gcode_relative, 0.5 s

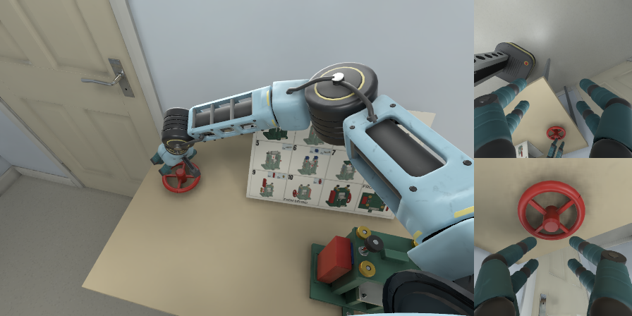R 579 41 940, 39 19 -90, -45 89 0, 43, tips 18 -30 131, 19 30 131, -19 30 131, -19 -30 131. L 332 399 1124, 0 -1 -100, 87 50 0, 72, tips 19 44 131, 19 -44 131, -19 -44 131, -19 43 131. Base. Camera 126 -19 1479, 60 -17 -78, -28 -96 0

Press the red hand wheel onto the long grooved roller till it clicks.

T1 G91 G1 X4.5 Y-1.3 Z-31.9 A0.4 B-0.1 C-0.5 S43.8
T2 G91 G1 X0.0 Y0.0 Z0.0 A0.0 B0.0 C0.0 S72.0
